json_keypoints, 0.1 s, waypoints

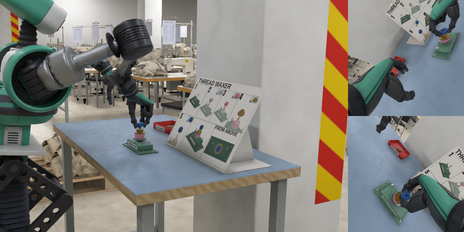R 443 -8 97, 0 -1 -100, 93 38 -1, 20, tips 16 31 124, 24 64 125, 6 66 125, -10 40 65, -21 39 59. L 454 238 146, 0 0 -100, -85 52 0, 60, tips 15 -9 124, 24 -84 125, 6 -84 125, -10 -40 66, -22 -39 60. Base. Camera -177 -1518 438, 45 88 -19, 89 -45 1
{"right": {"points": [442.7, -6.9, 217.1, 424.3, -15.7, 97.2, 460.9, -0.6, 97.0], "thumb": [15.7, 30.6, 124.0], "index": [23.9, 64.2, 125.4], "middle": [6.0, 66.1, 125.2], "ring": [-9.8, 40.2, 65.4], "little": [-21.2, 38.8, 59.3]}, "left": {"points": [453.6, 238.0, 266.5, 419.9, 258.9, 146.3, 488.2, 216.8, 146.6], "thumb": [15.1, -8.8, 124.0], "index": [23.8, -83.8, 125.1], "middle": [6.3, -84.1, 125.1], "ring": [-9.9, -40.5, 66.0], "little": [-21.5, -39.2, 60.0]}, "base": [0.0, 0.0, 0.000]}

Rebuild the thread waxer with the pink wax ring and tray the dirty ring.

{"right": {"points": [443.0, -7.6, 217.4, 433.1, -13.7, 97.5, 453.1, -2.4, 97.4], "thumb": [19.6, 66.0, 106.9], "index": [21.4, 46.8, 118.5], "middle": [5.5, 45.8, 116.2], "ring": [-9.8, 40.2, 63.0], "little": [-20.6, 38.8, 57.1]}, "left": {"points": [453.1, 238.0, 266.1, 419.9, 258.8, 145.9, 487.4, 217.2, 146.3], "thumb": [15.2, -8.8, 124.0], "index": [23.8, -84.0, 125.1], "middle": [6.3, -84.0, 125.1], "ring": [-9.9, -40.5, 65.8], "little": [-21.0, -39.4, 58.4]}, "base": [0.6, 0.5, 0.000]}
